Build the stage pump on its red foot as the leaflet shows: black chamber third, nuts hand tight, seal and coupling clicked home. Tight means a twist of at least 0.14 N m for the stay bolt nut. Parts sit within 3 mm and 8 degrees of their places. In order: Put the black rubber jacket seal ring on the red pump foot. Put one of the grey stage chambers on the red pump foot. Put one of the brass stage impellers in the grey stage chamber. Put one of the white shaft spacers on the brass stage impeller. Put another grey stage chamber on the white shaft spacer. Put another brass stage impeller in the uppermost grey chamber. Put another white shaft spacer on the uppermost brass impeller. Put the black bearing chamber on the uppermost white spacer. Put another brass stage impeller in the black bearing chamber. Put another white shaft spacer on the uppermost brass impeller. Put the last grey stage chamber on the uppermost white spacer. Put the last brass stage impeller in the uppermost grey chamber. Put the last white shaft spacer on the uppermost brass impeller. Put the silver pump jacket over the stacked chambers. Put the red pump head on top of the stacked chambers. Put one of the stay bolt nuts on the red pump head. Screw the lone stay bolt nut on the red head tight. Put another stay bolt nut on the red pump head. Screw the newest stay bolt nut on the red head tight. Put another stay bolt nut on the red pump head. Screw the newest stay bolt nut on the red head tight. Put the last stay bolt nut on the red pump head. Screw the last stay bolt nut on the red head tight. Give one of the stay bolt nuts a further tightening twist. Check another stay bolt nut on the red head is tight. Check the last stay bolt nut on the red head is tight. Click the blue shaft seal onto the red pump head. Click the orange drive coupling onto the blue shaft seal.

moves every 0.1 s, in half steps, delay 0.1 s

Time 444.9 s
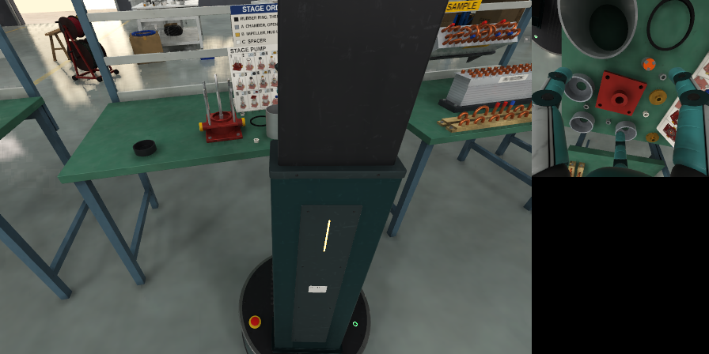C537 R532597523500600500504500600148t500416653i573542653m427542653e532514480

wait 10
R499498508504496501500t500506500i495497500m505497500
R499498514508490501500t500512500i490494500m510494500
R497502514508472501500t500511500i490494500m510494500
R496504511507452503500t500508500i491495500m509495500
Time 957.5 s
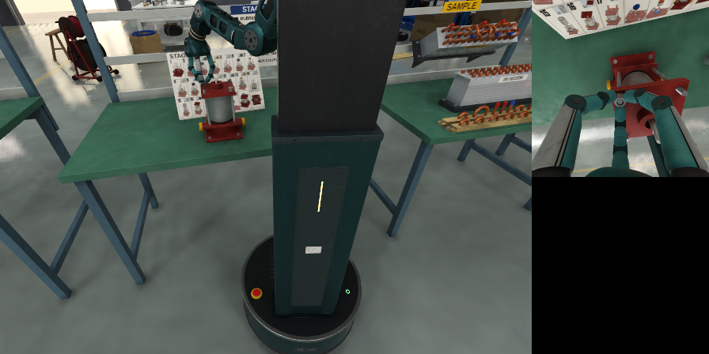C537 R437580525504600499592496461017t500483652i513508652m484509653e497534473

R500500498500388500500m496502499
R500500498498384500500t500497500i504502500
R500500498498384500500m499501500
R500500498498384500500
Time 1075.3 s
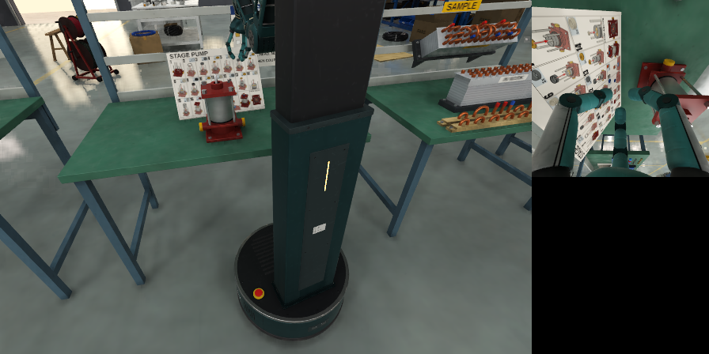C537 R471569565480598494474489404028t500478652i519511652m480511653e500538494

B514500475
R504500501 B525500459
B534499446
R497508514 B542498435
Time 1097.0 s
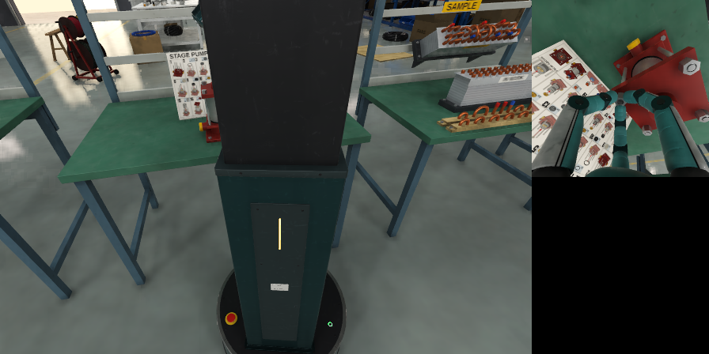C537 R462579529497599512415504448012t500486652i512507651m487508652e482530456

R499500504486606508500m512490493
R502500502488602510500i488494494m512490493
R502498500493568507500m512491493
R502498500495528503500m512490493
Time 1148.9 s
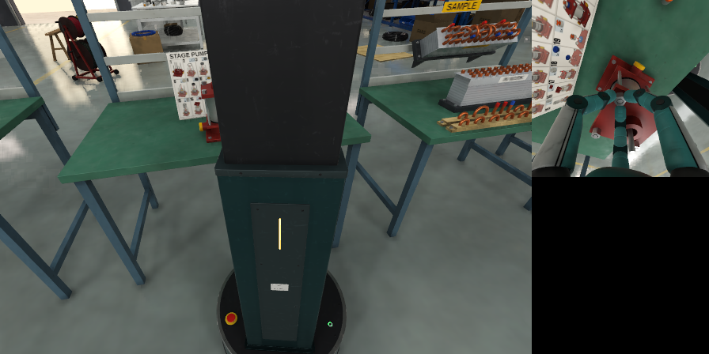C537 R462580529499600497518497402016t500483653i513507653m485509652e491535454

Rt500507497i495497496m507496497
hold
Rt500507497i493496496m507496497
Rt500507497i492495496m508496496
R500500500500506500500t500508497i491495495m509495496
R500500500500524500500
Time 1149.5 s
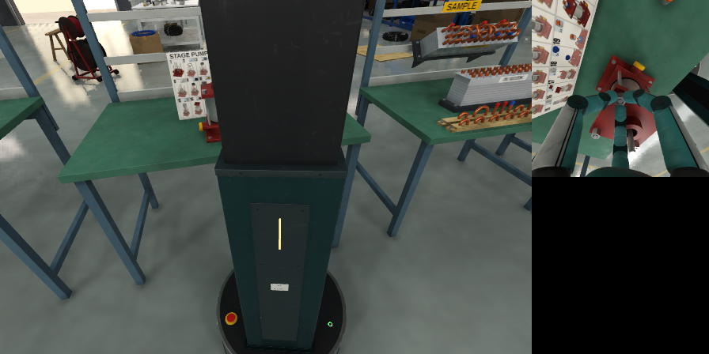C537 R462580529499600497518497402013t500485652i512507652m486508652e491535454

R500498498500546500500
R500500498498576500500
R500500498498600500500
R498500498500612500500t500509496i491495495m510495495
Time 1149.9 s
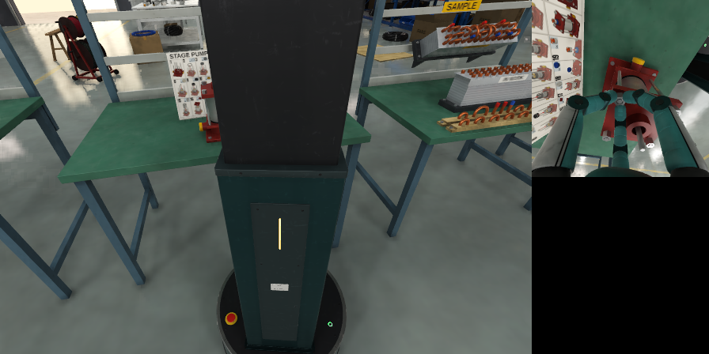C537 R462580529497600497485497401013t500485652i511507652m486508652e489534454

R498500500500616500500t500510495i489494494m512494494
R498500500500616500500t500511494i488493493m513493492
R498498500500616500500m513494493
R498498500498614500500m513494493
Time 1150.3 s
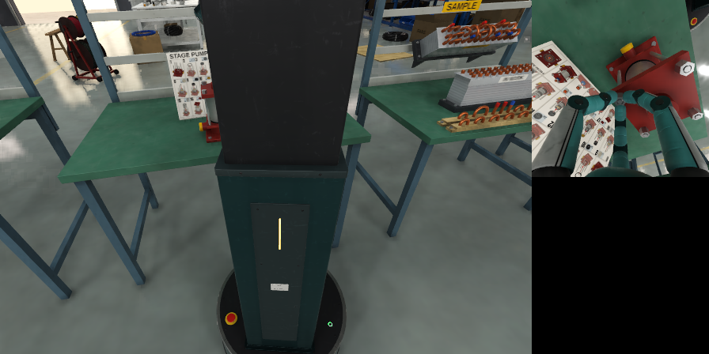C537 R462581529496600500417496444012t500486652i511507652m487508652e482527461

R500498500498610500500m513494493
R500498500498590500500
R500498500500568500500
R502498500500536500500m513494493
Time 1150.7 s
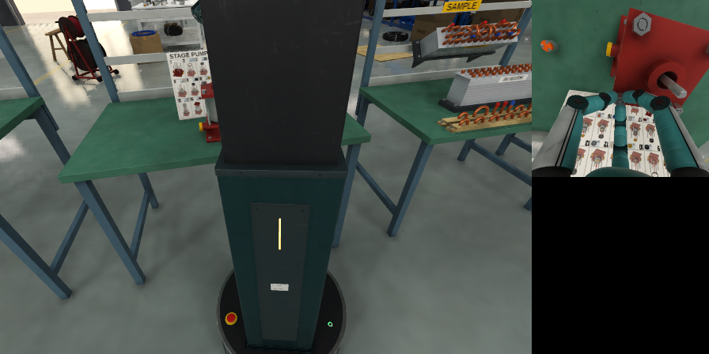C537 R462581528497600502402497517012t500486652i511507652m487508652e477513472

R502498500500512500500t500507497i492496496m509496496
Rt500508497m510496495
Rt500507497m509497495
Rt500506498i494497497m507497497
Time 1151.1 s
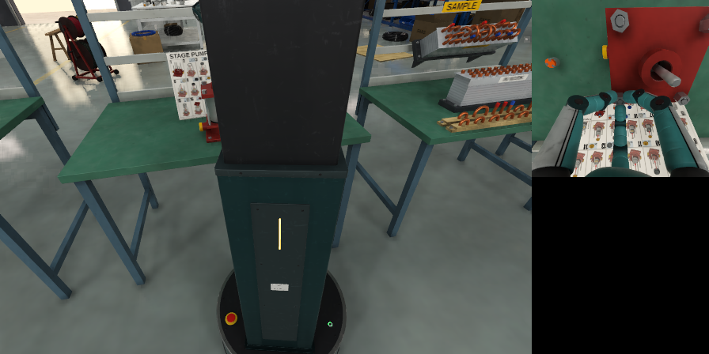C537 R462581528498600503406497533013t500486652i512507652m486508652e476508475

R500498500500498500500t500502499i498499499m503499499
R500498500500494500500t500499500i501500500m499500500
R500500500500492500500t500499500
R500500500500486500500t500498500i501501500m499501500
R500500500500456500500t500498500i502501500m498501500
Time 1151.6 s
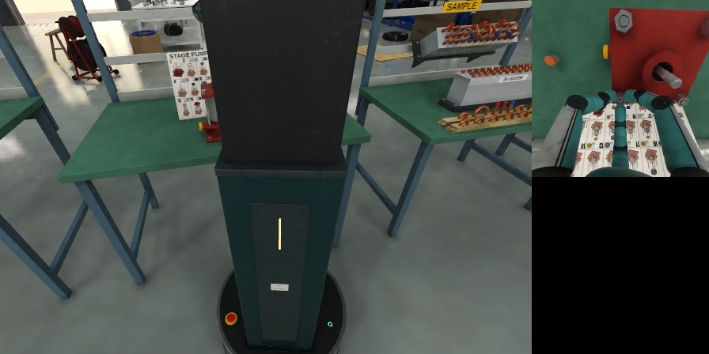C537 R462580529498600503404497529016t500484653i513508652m485509652e476509475

R500500500500420500500t500495500i505503500m496502500
R502500498500398500500
R502500498500390500500t500497500
R502500498500386500500i502501500
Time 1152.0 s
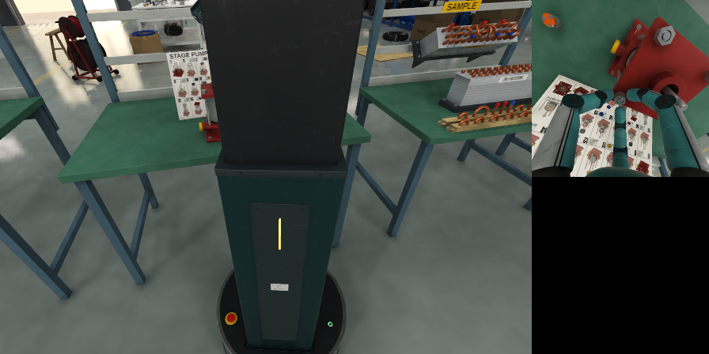C537 R462580529496600501404496471025t500479653i518510652m482511652e478520467

R502500500502384500500t500499500
R502502500502384500500
R502502500502386500500
R502500500502386500500
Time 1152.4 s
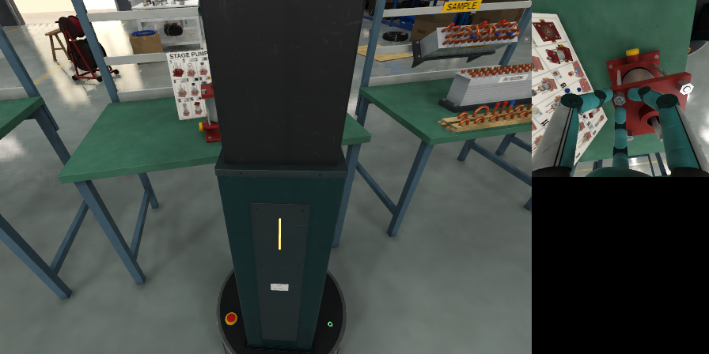C537 R462580529497600498458496409027t500478653i519511652m481511652e485531457

R502500502502392500500
R500500502502432500500
R500500502500474500500
hold
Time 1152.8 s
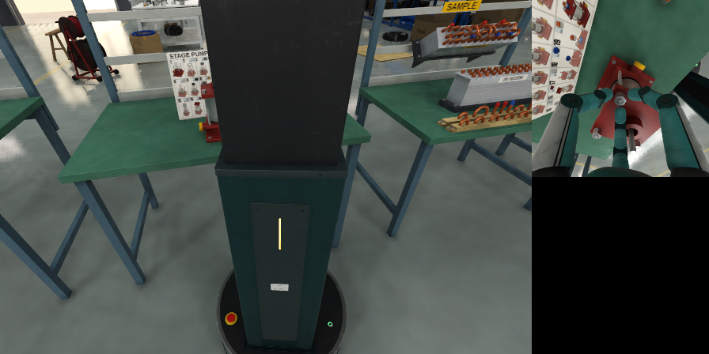C537 R462580529499600497518498402027t500478653i519511652m481511652e491535454

hold
Rt500503500i498499500m502499500
R502500498t500506500i496498500m504498500
Ri496498500
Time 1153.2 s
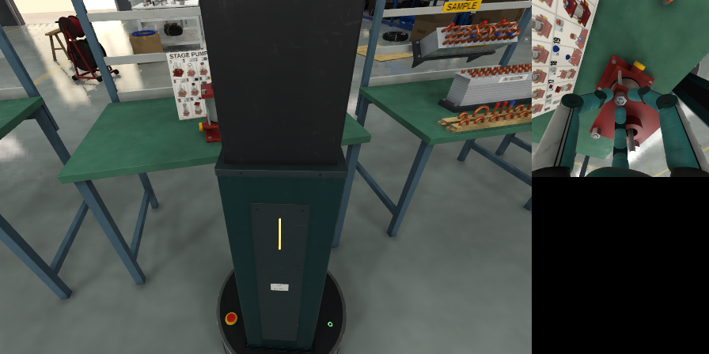C537 R462580529499600497518497402025t500480653i518510652m482510652e491535454

Rt500506500i496497500m504498500
Rt500506500i496497500m504498500
Rt500501499i496497500m504498500
Ri495497500m500500499
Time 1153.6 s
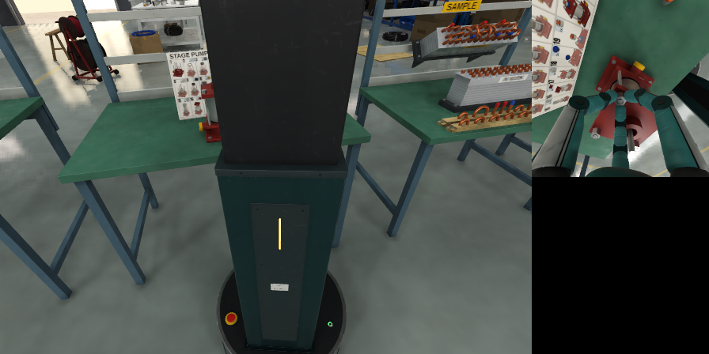C537 R462580529499600497518497402015t500485654i513508653m485508653e491535454

Rt500505498i497498498m503498498
Rt500510497i493496496m508495496
Rt500512496i491495494m511493495
Rt500511495
R500500498500502500500m510494495
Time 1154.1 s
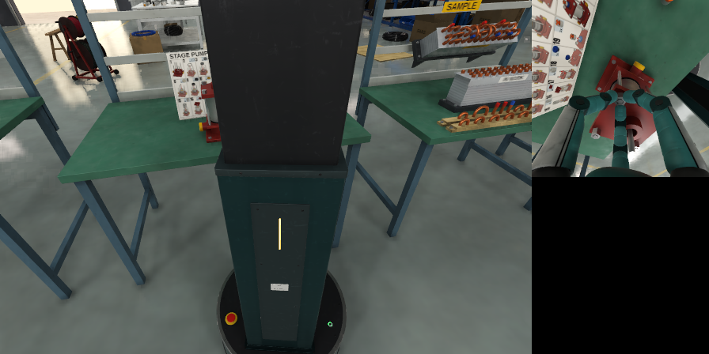C537 R462580529499600497518497402012t500486653i512507652m486508652e491535454

R500500498500506500500
R500500498500522500500m510494495
R500500498500540500500t500511495i490494494m511493494
R500500498500566500500t500512494i489493493m512492493
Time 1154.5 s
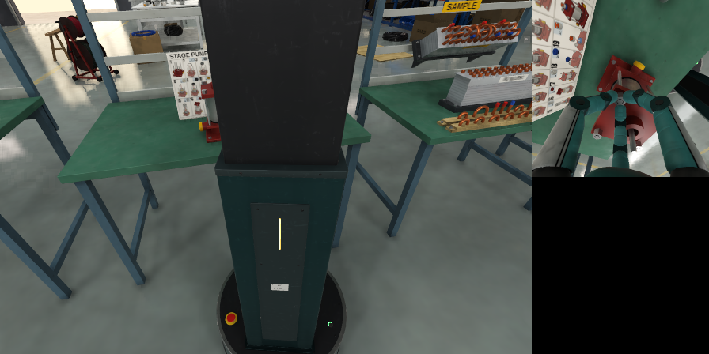C537 R462580529498600497511497401012t500486653i512507652m486508652e491535454

R498500498500588500500t500513493i487492492m514491492
R498500498500598500500t500513494i488493493
R498500498498600500500m514491492
R498500498498602500500m513491492
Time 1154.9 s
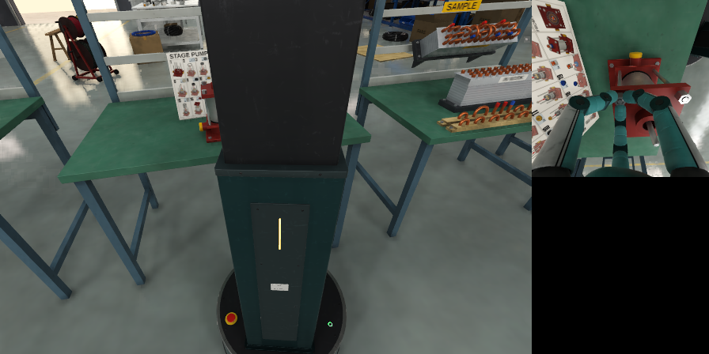C537 R462581529496600499455497411012t500486653i511507652m487508652e486532456

R498500498498602498500
R498498498500600498500
R498498500500598500500t500511495i490494494m511492494
R500498500500582500500t500513494i488493493m512491493
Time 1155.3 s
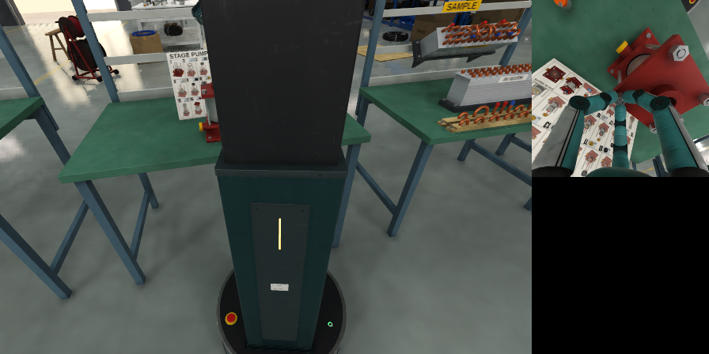C537 R462581529496600501407497464012t500486653i511507652m487508652e480523464

R500498500498560500500m513491493
R500498498498532500500i487492492m513491492
Rm513491492
Rm514491492
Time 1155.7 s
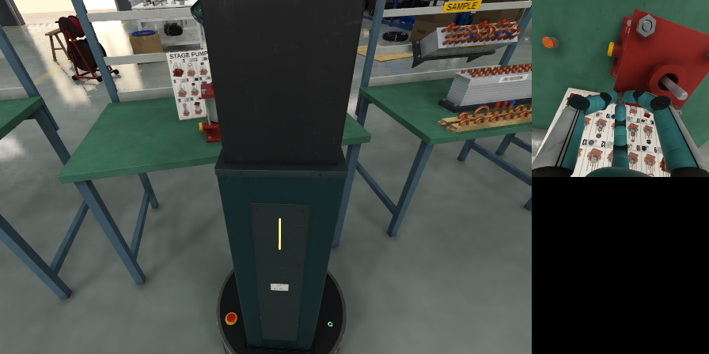C537 R462580529498600502400498507013t500486653i512507652m486508652e477515471

Rm514490492
R500500500t500510495i490494494m511493494
R500500500500500502500t500503498i497498498m504497498
R500502500500496502500t500499500i501500500m499500500
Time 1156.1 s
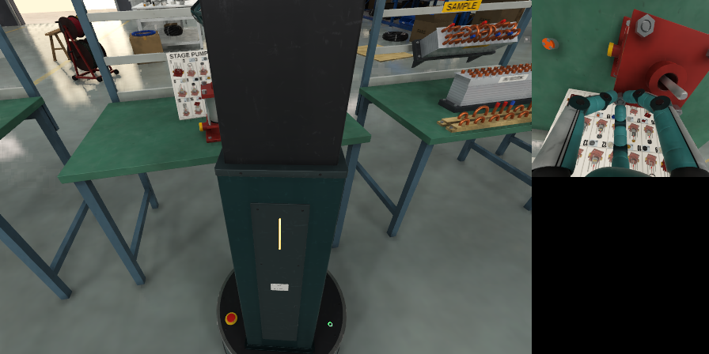C537 R462580529498600502400497508013t500486653i512507652m486508653e477514471

R500502500500494500500t500499500m499501500
R500502500500488500500t500499500i501501500m498501500
R500502500500462500500t500498500i502501500m498501500
R500502502500430500500t500493500i505503500m496503500
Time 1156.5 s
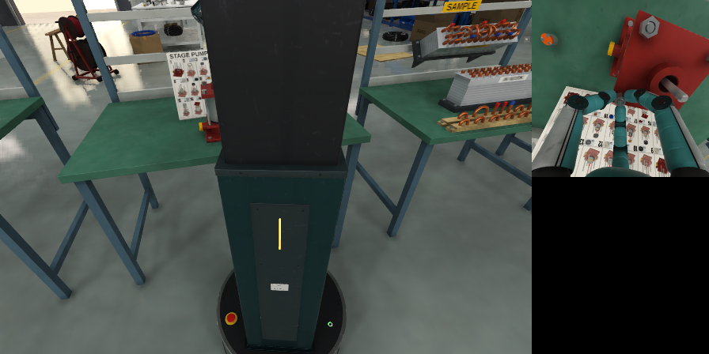C537 R462581529497600501400497499018t500483653i514508652m484509653e477516470

R500500500502410500500t500494499i505503500
R500500500502402500500m498501500
R502500498502400498500
R502500500500406498500
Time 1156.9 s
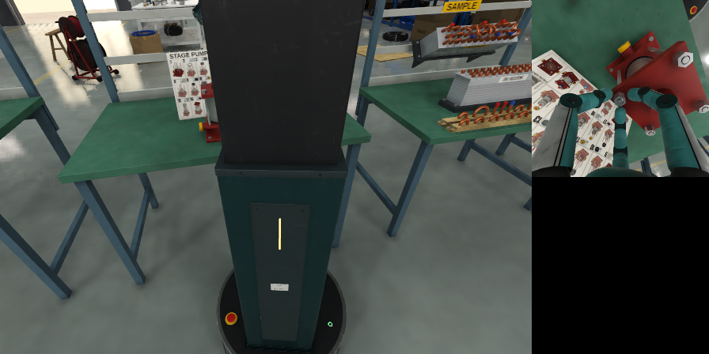C537 R462581529496600499421497438028t500477652i519511652m480511653e481526462

R502500500500442500500t500501500
R502500502502478500500
hold
hold
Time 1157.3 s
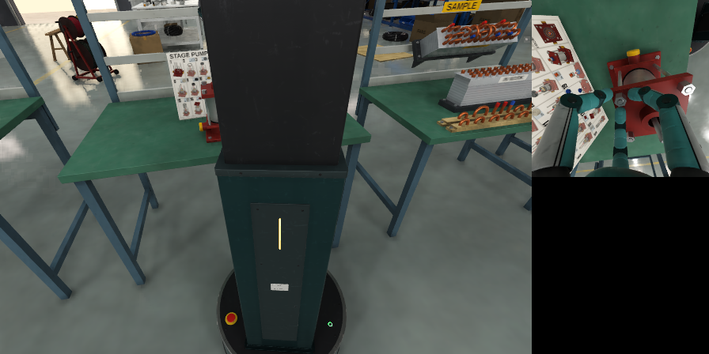C537 R462581529497600499448498415028t500478652i519511652m480511653e485531457

hold
hold
R500500498498474500500
R498500500498452500500
R500498500500462500500
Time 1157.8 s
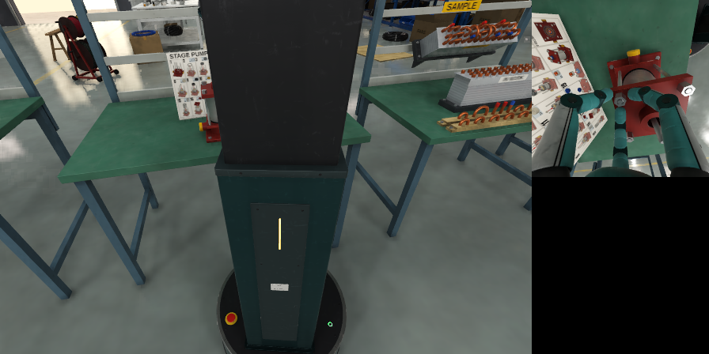C537 R462581529497600498454497411028t500478652i519511652m480511653e486532456

hold
hold
hold
hold
hold
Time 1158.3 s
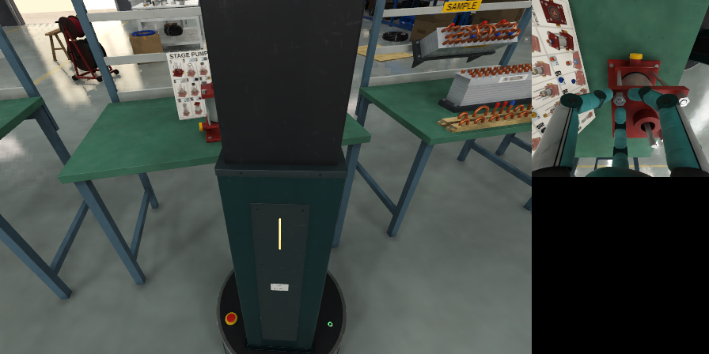C537 R462581529498600498469497405028t500478652i519511652m480511653e487533455

Rt500505500i496498500m505497500
hold
R500500500t500505500i496498500m505497500
Rt500505500i496497500m505497499
Rt500505500i496497500m505497500
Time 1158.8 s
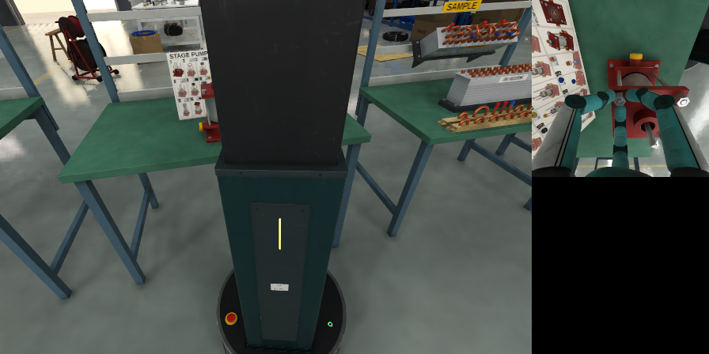C537 R462581529498600498469497405018t500483652i516509652m485509653e487533455

Rt500499500i495497500m501499500
Rt500501499i499499499m502499499
Rt500509496i491495495m511494494
Rt500516493i484491490m518489489
Rt500516492i484490489m519489488
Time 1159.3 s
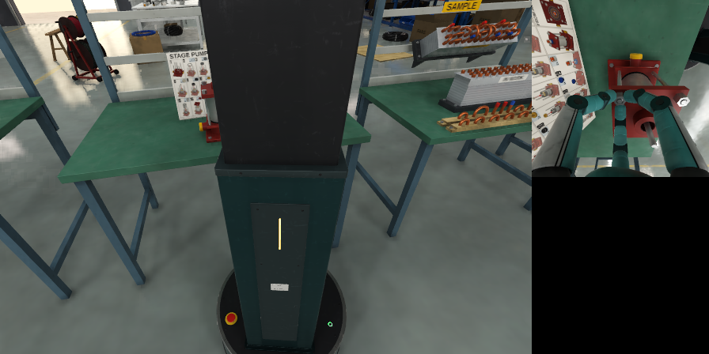C537 R462581529498600498469497405013t500485653i512507652m487508653e487533455

R500500498500514500500
R500500498500538500500i484491490
R500500498500564500500
R500500498500584500500t500516492i482490489m520488487
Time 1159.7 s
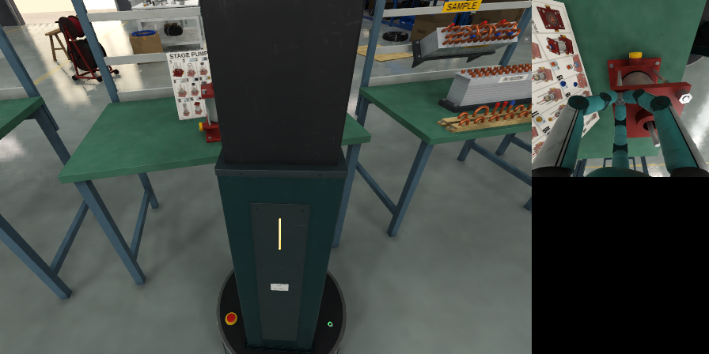C537 R462581529497600498458497409012t500486652i512507652m487507653e486532456

R500500498500574500500t500518490i480488487m522487485
R500498498500540500500t500520489i478487485m524485483
hold
Rm525485483
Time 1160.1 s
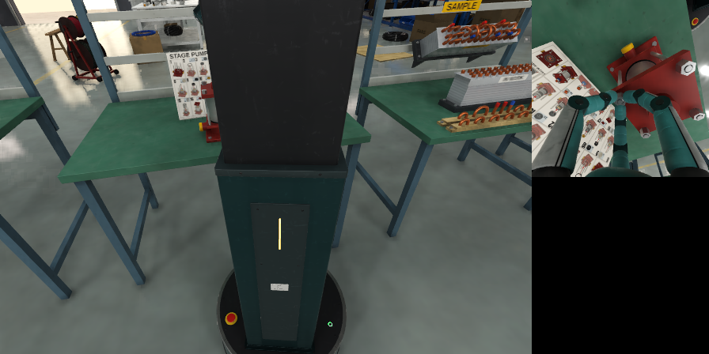C537 R462581529497600500422497437012t500486653i512507652m487507653e482528460

hold
R500500500t500511495i488493493m513492492
R500500500500500500500t500499500i499500500m501500500
R500500500500496500500i501500500m499500500
R500500500500494500500t500499500i501501500m499500500
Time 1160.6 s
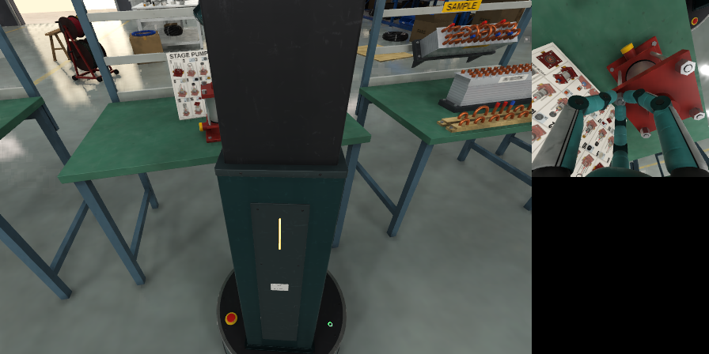C537 R462581529497600500423497437014t500485653i512507652m486508653e482528460

R500500500500486500500t500499499i502501499m499501499
R500500500500472500500t500498499i502501499m498501499
R500500500500472500500t500494499i505503500m495503499
R500500500500484500500t500495500m496502500
